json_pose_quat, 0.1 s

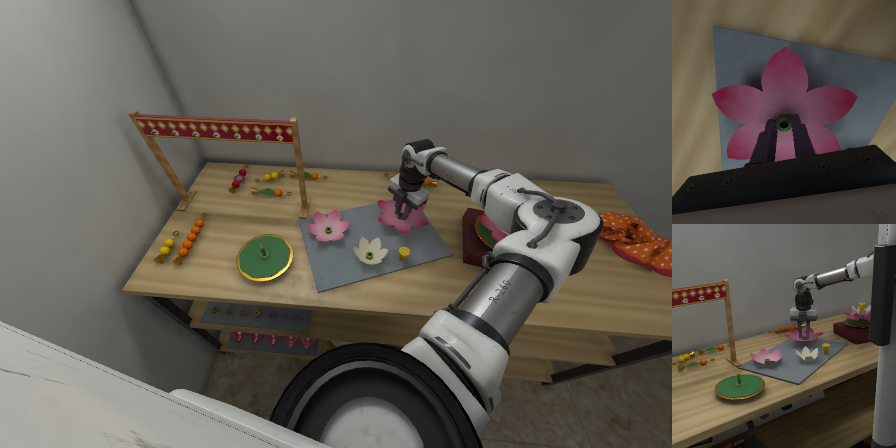R 839 -8 51, 1 0 -100, -54 -84 0, 21. Base. Camera 244 23 661, 61 19 -77, 30 -95 0
{"arm": {"position": [0.839, -0.008, 0.051], "rotation": [0.001, -0.959, 0.282, -0.003], "gripper": 0.021}, "base": [0.000, 0.000, 0.000]}

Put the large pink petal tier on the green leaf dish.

{"arm": {"position": [0.832, 0.000, 0.096], "rotation": [0.000, -0.960, 0.280, -0.002], "gripper": 0.000}}
